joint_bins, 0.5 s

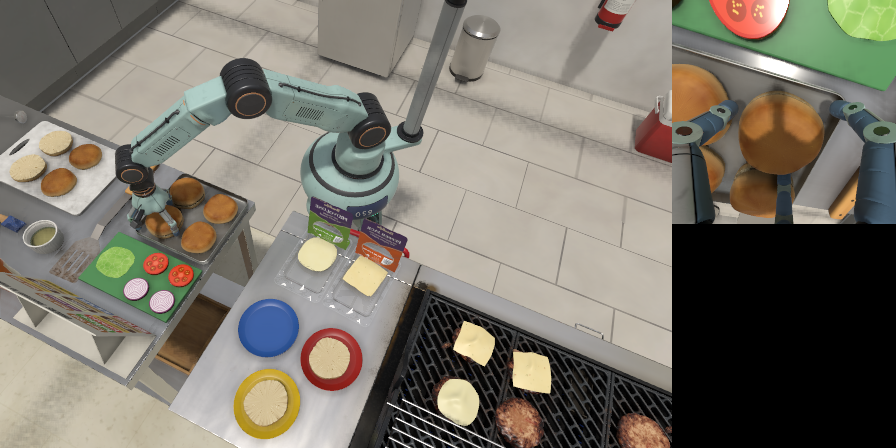R joints 92 53 74 5 54 55, -24 -620 29, 0 0 -100, -86 -51 0, 113, tips 0 -65 147, 56 32 146, -56 32 146. Torso joints 317. Base. Camera 790 -442 1121, -49 24 -84, 35 93 5

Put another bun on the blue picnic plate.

128 133 129 128 123 128 203 128 128 128 128 128 128 128 128 128 128 128 128 128
